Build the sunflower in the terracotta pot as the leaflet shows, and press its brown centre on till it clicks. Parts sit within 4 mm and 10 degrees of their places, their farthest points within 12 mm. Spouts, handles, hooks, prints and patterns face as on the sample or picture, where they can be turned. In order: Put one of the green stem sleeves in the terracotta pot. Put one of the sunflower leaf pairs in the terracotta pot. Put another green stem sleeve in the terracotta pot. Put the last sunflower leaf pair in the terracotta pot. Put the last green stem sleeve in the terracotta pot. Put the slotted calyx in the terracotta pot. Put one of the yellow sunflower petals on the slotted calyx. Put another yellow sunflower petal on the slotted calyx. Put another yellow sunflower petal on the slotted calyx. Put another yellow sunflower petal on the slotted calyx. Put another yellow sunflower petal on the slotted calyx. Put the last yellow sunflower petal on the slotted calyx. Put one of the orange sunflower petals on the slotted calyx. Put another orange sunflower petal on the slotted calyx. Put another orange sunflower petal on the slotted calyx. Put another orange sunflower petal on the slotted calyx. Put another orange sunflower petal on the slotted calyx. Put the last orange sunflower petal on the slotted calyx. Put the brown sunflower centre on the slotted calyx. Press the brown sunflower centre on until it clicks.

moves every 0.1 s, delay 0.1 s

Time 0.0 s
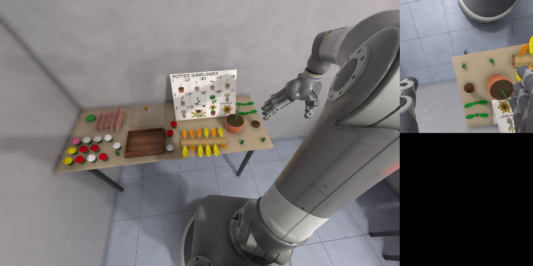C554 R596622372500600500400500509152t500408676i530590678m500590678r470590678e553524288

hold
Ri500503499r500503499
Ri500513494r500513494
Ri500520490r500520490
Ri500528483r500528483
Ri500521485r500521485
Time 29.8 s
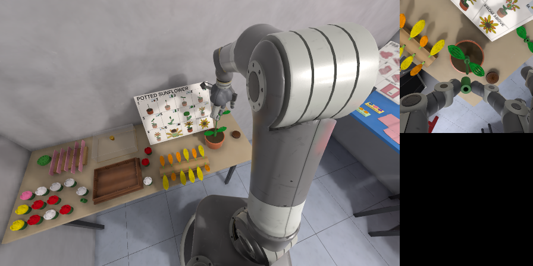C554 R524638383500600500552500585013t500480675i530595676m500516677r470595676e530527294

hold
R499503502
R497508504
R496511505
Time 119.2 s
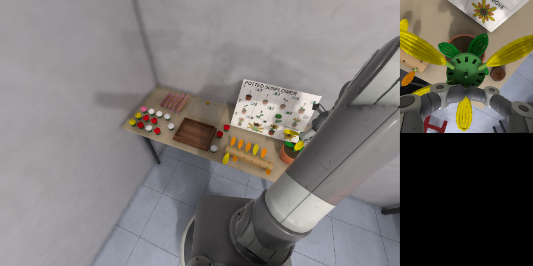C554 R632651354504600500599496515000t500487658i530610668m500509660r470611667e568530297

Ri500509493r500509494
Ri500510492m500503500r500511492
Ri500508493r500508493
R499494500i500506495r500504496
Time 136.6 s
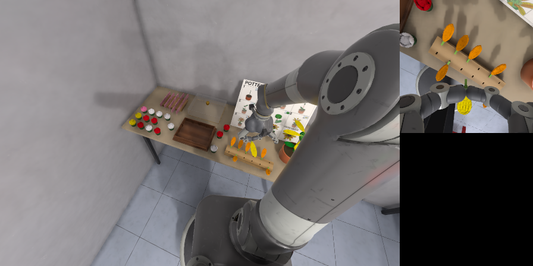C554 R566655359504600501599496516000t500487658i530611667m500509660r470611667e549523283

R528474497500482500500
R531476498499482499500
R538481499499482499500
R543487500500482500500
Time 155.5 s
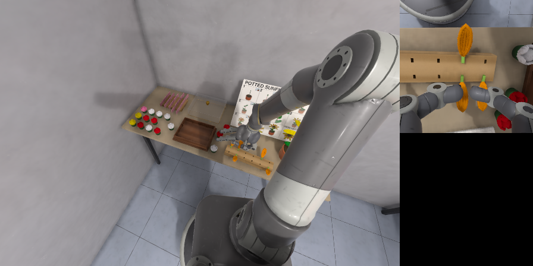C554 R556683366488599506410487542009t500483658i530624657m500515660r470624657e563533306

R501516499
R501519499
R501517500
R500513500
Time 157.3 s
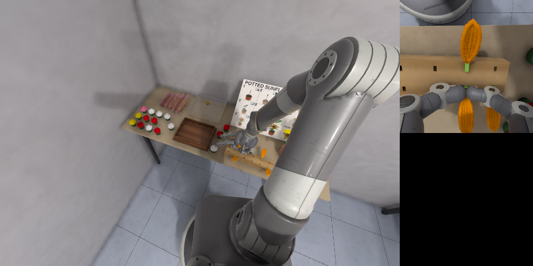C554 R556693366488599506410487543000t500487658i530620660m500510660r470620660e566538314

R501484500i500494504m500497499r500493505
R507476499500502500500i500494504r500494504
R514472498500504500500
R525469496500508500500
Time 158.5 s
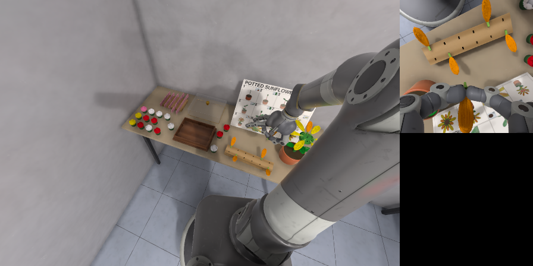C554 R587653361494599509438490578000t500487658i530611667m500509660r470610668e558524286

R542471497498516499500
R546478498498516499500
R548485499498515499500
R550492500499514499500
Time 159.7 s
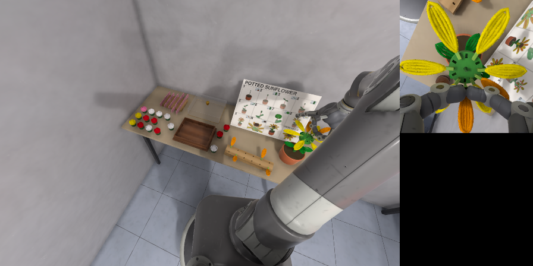C554 R637645361500600506485494599000t500487658i530611667m500509660r470610667e574531294

hold
hold
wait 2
R499499500
hold
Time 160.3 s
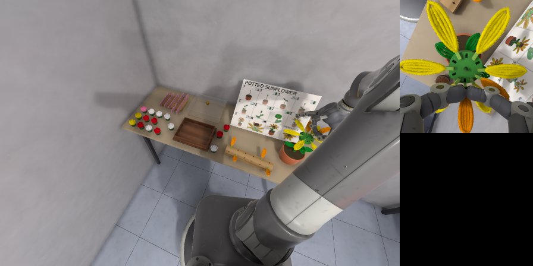C554 R636645361501600506484494599000t500487658i530611667m500509660r470610667e574531294

hold
hold
R500503500502501501500
R501505499504501501500
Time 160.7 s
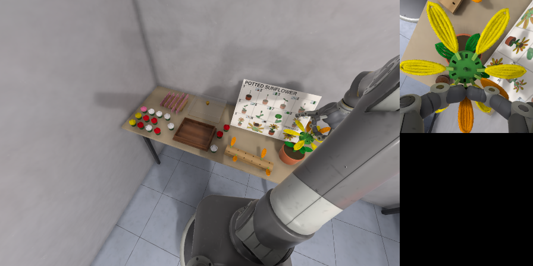C554 R636645361501600506484494599000t500487658i530611667m500509660r470610667e574531294

R501505499503501501500e505499494
R499504500
R500506500
R500506500
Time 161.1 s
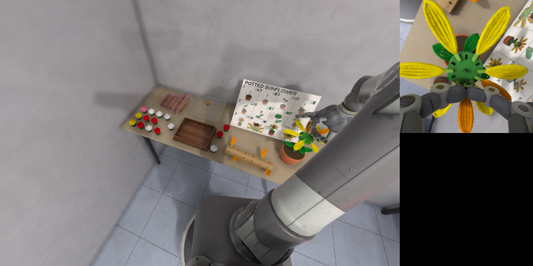C554 R636647361499600509486491599000t500487658i530611667m500509660r470610667e576531293

hold
R500501500
hold
hold
R500502500500499500500
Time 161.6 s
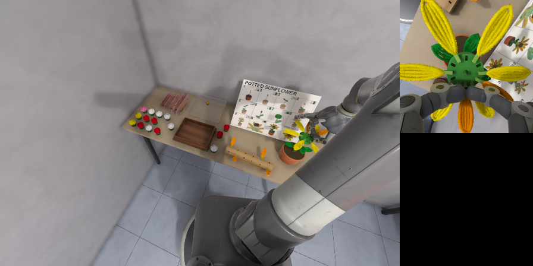C554 R636649361499600509486491599000t500487658i530611667m500509660r470610667e576531293

R500504500500498500500
hold
hold
hold
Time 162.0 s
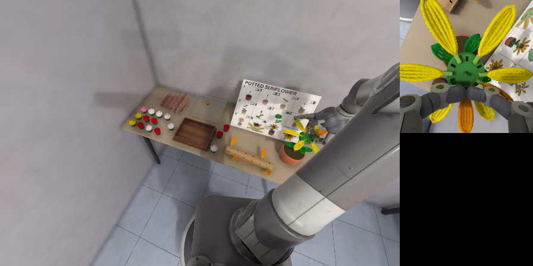C554 R636650361499600509484491598000t500487658i530611667m500509660r470610667e577532293

hold
hold
Rt500501499m500498499
Rt500501500m500499500
Rt500499500m500501500
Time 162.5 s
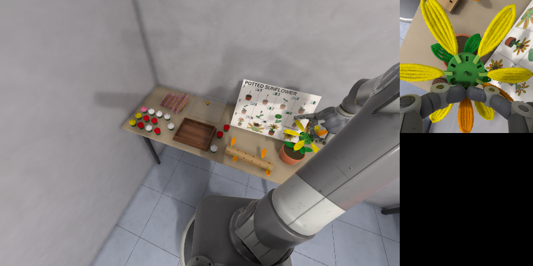C554 R636650361499600509484491598000t500487658i530611667m500509660r470610667e577532293

Rt500497500m500503500
Rt500496500i500504497m500506500r500504497
Ri500508494m500505500r500509494
Ri500510492r500509494
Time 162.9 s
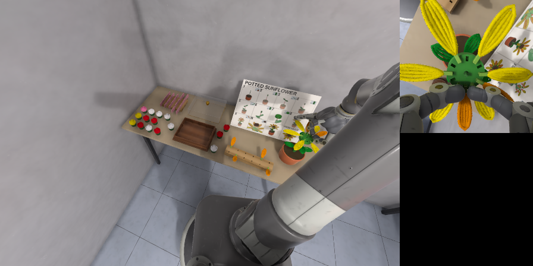C554 R636650361499600509484491598004t500485658i530612667m500512660r470611667e577532293

Ri500509493r500508494
R500497500i500506495r500506495
R499488500500499500500r500505496
R493480498500497500500i500502498
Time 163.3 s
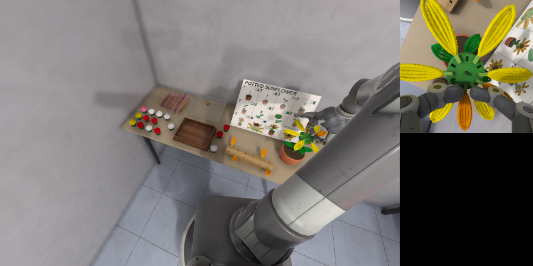C554 R636649361499600509484491598008t500483658i530623659m500515660r470621660e577532293

R477480495500492500500
R462485492500486500500
R453492489500483500500
R450500488499482500500
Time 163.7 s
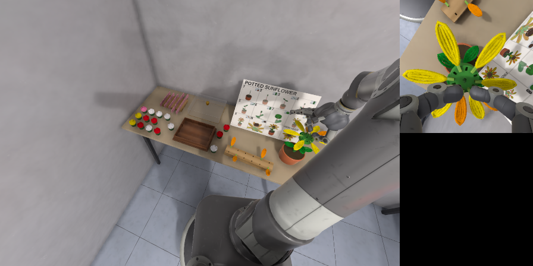C554 R627642359498600510472490596009t500483658i530624657m500515660r470625657e569527287

R449507488499482501500
R449512488499483501500
R451517487499484501500
R455523487499484501500
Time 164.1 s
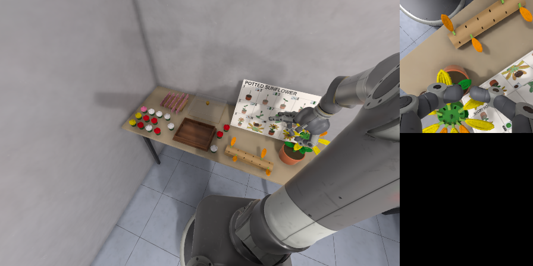C554 R608643354496600509450491586009t500483658i530624657m500515660r470625657e558523279

R460531489500484500500
R468538492500483500500
R479542498500483501500
R491545503499483501500
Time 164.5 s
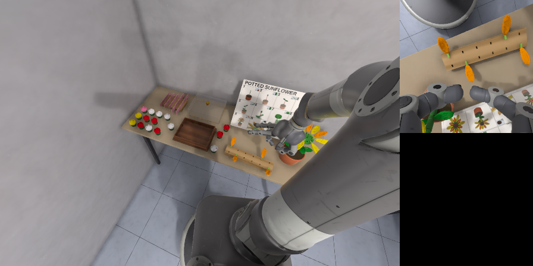C554 R589655349495600507430491571009t500483658i530624657m500515660r470625657e556523279

R500546507500483500500
R504543508500484500500
R505534506500489500500
R504523504501494500500
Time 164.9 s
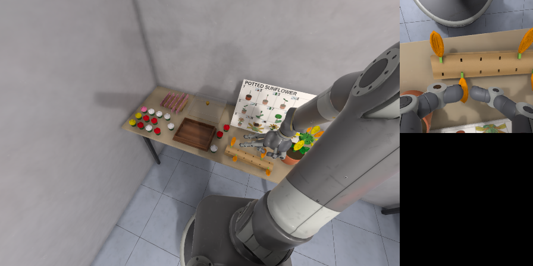C554 R585675350493600504414492550009t500483658i530624657m500515660r470625657e568529294

R502510501501497499500
hold
hold
hold
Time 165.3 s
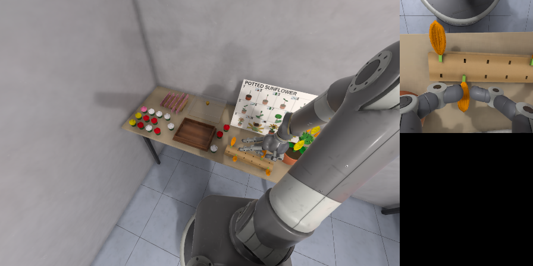C554 R587683352493600503410492542009t500483658i530624657m500515660r470625657e572532298

R500500500
hold
R499506500
R500514499500501500500
R500518499
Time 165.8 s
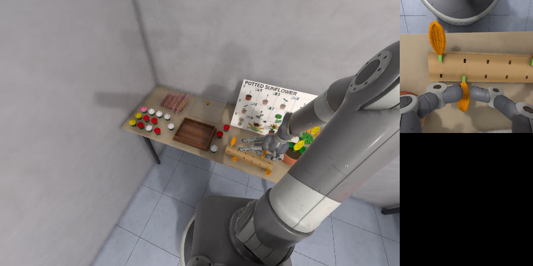C554 R587684352493600504410492543009t500483658i530624657m500515660r470625657e572532299

R500518500500501500500
R500514500
R500510500
R500506500
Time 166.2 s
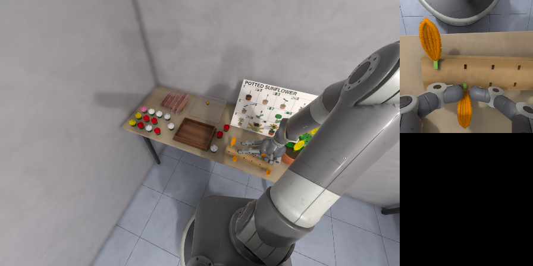C554 R586692351493600503410492544009t500483658i530624657m500515660r470625657e576536304

hold
R500500500
hold
Rt500502500m500498500
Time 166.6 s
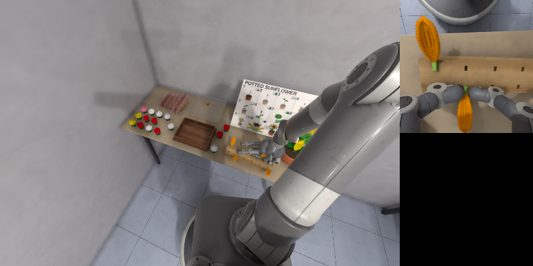C554 R587693351493600503410492544009t500483658i530624657m500515660r470625657e576537305

Rt500505500m500495500
R500501500m500495500
Rt500504500m500495500
Rt500501500m500495500
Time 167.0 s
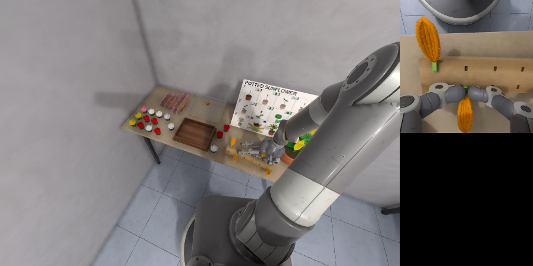C554 R587693351493600503410492544002t500487658i530624657m500511660r470625657e576537305

Rt500500499i500498502m500498498r500498501
Ri500496504m500498498r500496504
R500501500t500503498i500494505m500497498r500493506
Rt500503499i500492506r500492506
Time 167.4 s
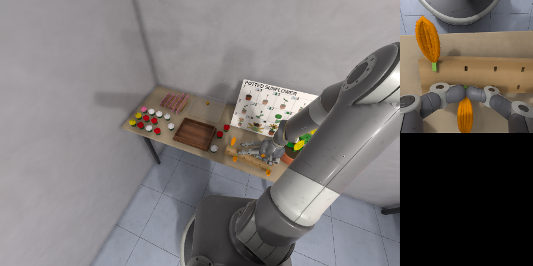C554 R587693351493600503410492544000t500487658i530623658m500509660r470622659e576537305

R500501500i500492506r500494504
Ri500494505r500495503
R500495500i500495504r500496503
R500486500
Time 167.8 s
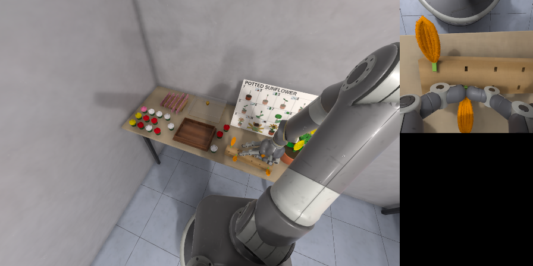C554 R587694351493600504410492544000t500487658i530615664m500509660r470615665e577537306

R500477500500503500500
R501472500500508500500
R503471501500513500500
R504472501500517500500
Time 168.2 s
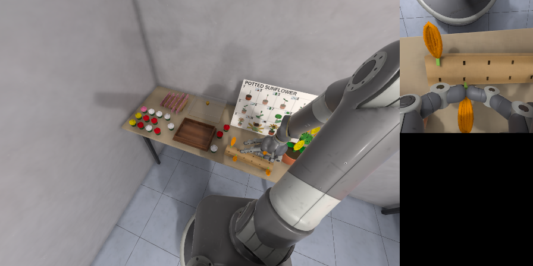C554 R587685351493600504413492549000t500487658i530611667m500510660r470611667e572532299

R504473501500519500500
R504474502500519500500
R505475502499518500500
R506476501499518500500
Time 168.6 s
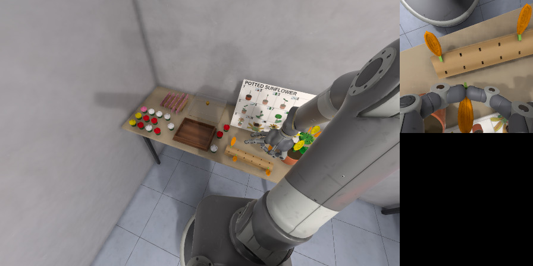C554 R588674352495600506427492568000t500487658i530611667m500510660r470611667e564527291

R506477501500518500500
R506477501500518500500
R508477502500519500500
R509477502499519500500
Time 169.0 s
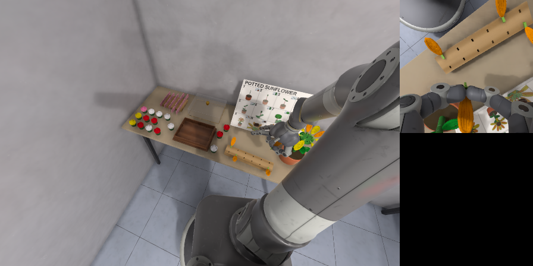C554 R591662352497600507452492587000t500487658i530611667m500510660r470611667e559524285

R509478501499518500500
R511478501500518500500
R514478501500518500500
R516478500499518500500
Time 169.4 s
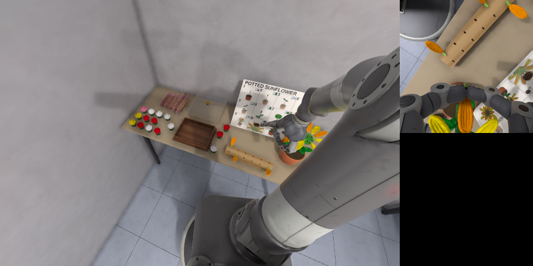C554 R595652353499600508479492598000t500487658i530611667m500510660r470611667e555523281

R519480501499518500500
R523481501500519500500
R527484500500519500500
R530486500499518500500
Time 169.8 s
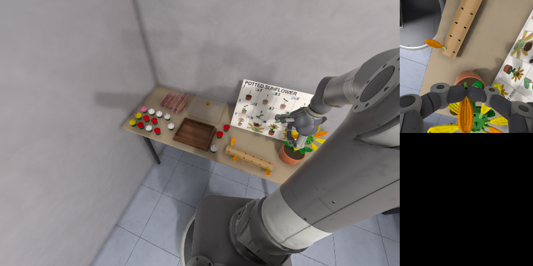C554 R604643353501600507508493599000t500487658i530611667m500510660r470611667e555523279

R531490501499518500500
R531494501500518500500
R529497501500518499500
R527499501500518499500
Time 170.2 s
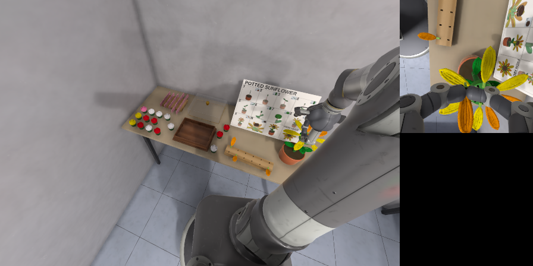C554 R617638354502600506535494593000t500487658i530611667m500510660r470611667e559524283

R524503502500518500500
R522505502500519500500
R520508502499518499500
R517510502500517499500
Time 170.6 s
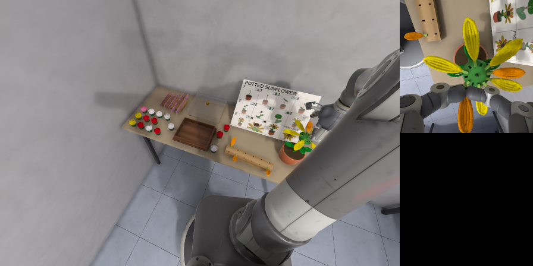C554 R628639355504600505561494579000t500487658i530611667m500510660r470611667e564526288

R513512502500514500500
R508513500500511500500
R503510500500506500500
hold
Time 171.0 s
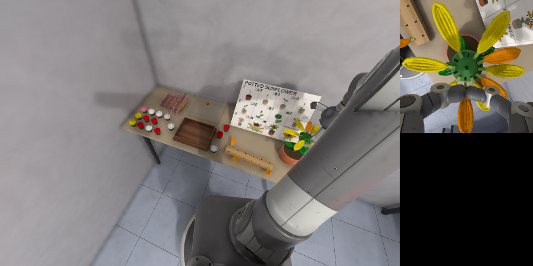C554 R634644355505600503577495564000t500487658i530611667m500510660r470611667e568529293

hold
R500502500502501499500
R499504500504502499500
R499504499503502499500
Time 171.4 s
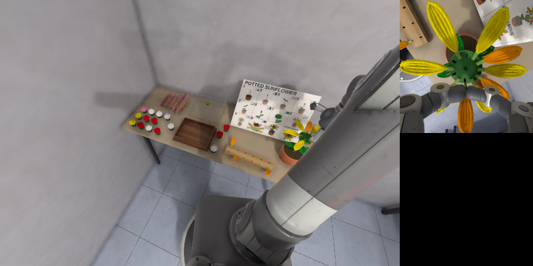C554 R634645355505600504578494562000t500487658i530611667m500510660r470611667e568529293

R500504499
R500506500
R500506500
R500503500
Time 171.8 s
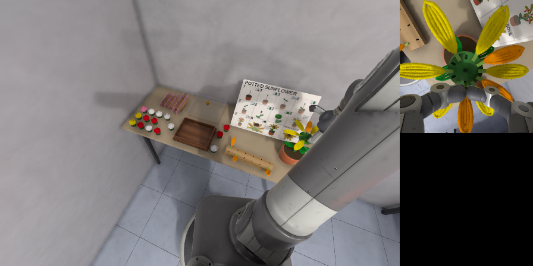C554 R634648355506600506579491561000t500487658i530611667m500510660r470611667e568529293

R500501500
hold
hold
R500502500500499500500
R500504500500498500500
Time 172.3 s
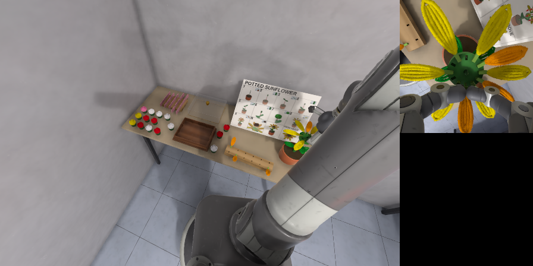C554 R634649355506600506579491561000t500487658i530611667m500510660r470611667e568529293

hold
R500501500
hold
hold
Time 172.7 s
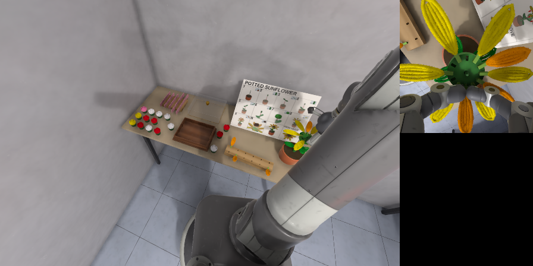C554 R634650355506600506578491562000t500487658i530611667m500510660r470611667e569529293

hold
hold
hold
hold
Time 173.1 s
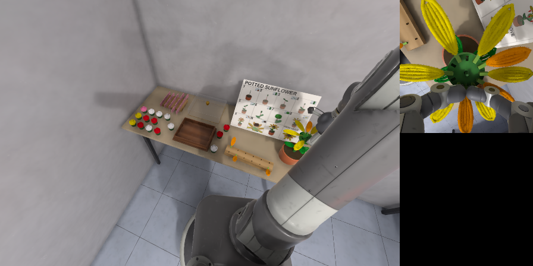C554 R634650355506600506578491562000t500487658i530611667m500510660r470611667e569529293

Rm500498499r500499500
Rt500501500m500499500
Rt500499500m500501500r500501500
Rt500498500m500502500r500501500
Rt500495500i500504497m500505500r500505497
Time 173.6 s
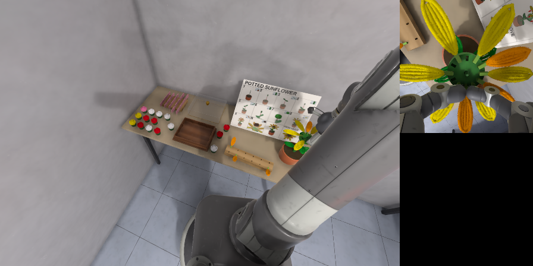C554 R634650355506600506578491562000t500487658i530611667m500510660r470611667e569529293

Rt500496500i500509494r500508494
Ri500510492r500510492
Ri500508493r500508493
R500499500i500505495r500505495
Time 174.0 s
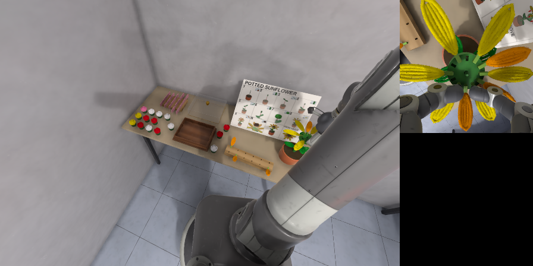C554 R634650355506600506578491562008t500483658i530619662m500514660r470618662e569529293

R500491500i500504497r500503497
R499481500r500502498
R490472495500503500500r500502499
R478469488500508500500
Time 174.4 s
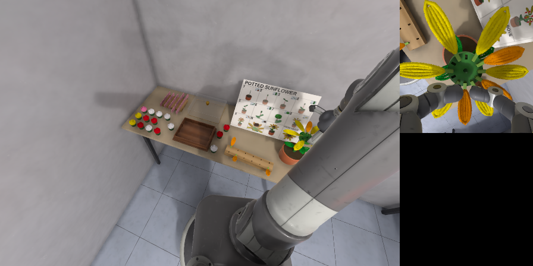C554 R634646355506600507578491562008t500483658i530625657m500515661r470623658e567528292

R467473481500512500500
R460482475500515500500
R457491471500516499500
R457496468499517499500
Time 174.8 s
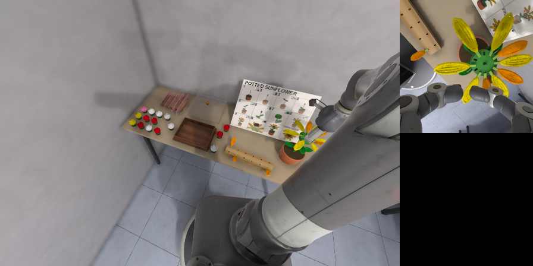C554 R621634347508600506587490548008t500483658i530625657m500515661r470625657e555522278

R459501464499517500500
R462506462499517501500
R467513461499517500500
R471520464499518500500
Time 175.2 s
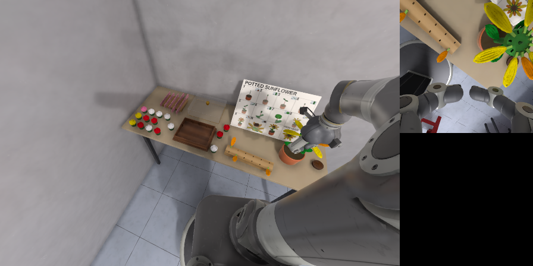C554 R604634332510599504597489524008t500483658i530625657m500515661r470625657e543521259

R477528474499518500500
R484535487499518500500
R490541502499518500500
R495545515499518500500
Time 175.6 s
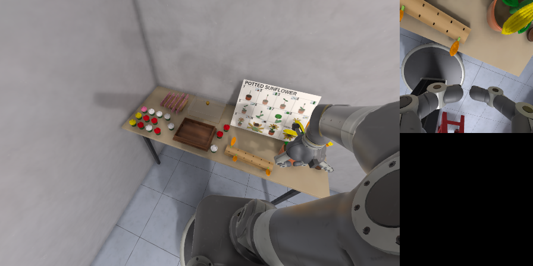C554 R594646320512599501599488496008t500483658i530625657m500515661r470625657e539521254

R499546524500517500500
R501546528500516499500
R502544529500514499500
R502542529501512499500
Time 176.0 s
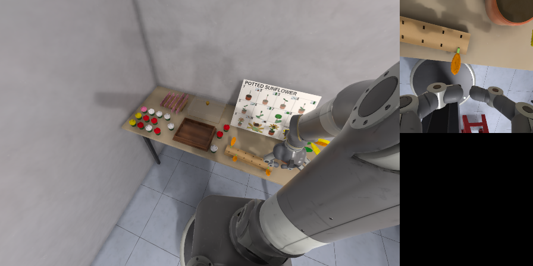C554 R592666329512599496595487471008t500483658i530625657m500515661r470625657e552522277

R502534522501509499500
R502525514501506499500e515513529
R502514507
hold
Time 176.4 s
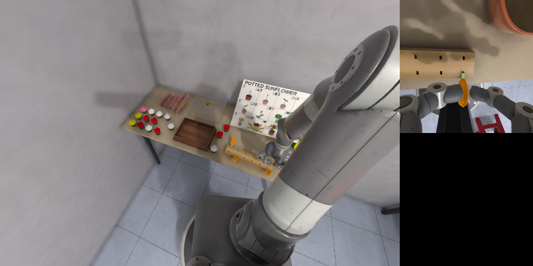C554 R593682338512599493589486457008t500483658i530625657m500515661r470625657e561529297

R500500500501500500500
hold
hold
R500506500
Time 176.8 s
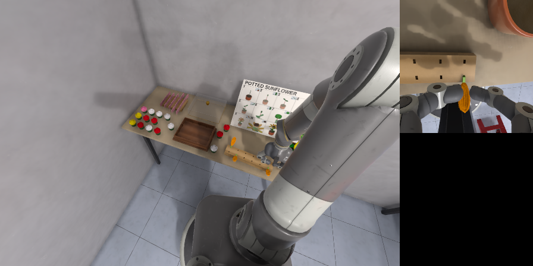C554 R593683339512599494589487456008t500483658i530625657m500515661r470625657e562529298

R500515498
R500519498
R500517499
R500513500
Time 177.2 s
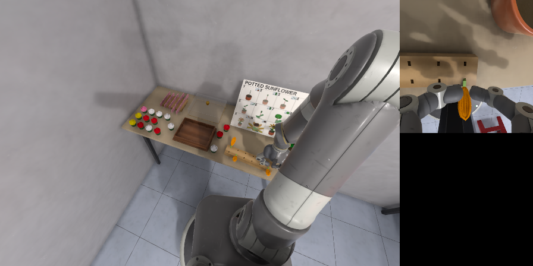C554 R593688338512599494589487456008t500483658i530625657m500515661r470625657e564532303

R500510500
R500505500
hold
R500500500
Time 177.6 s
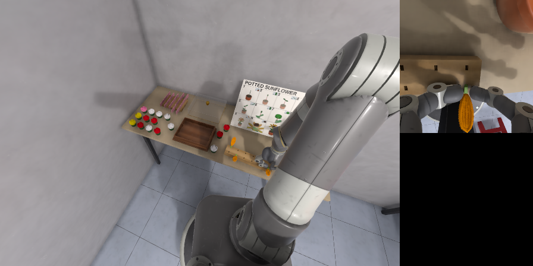C554 R593693338512599494589487456008t500483658i530625657m500515661r470625657e565534307

hold
Rt500503500m500497500
Rt500505500m500494500
R500501500t500505500
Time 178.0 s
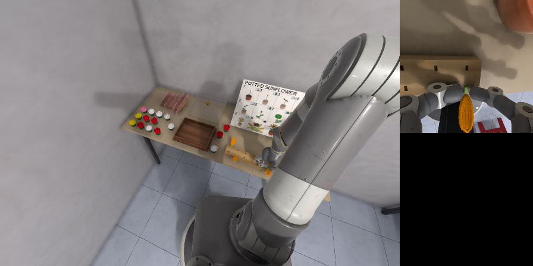C554 R593693338512599494589487456008t500483658i530625657m500514661r470625657e565534307

Rt500505500m500494500
R500502500t500504500
Rt500500499m500497498
R500503500t500501498i500497503m500496497r500497503
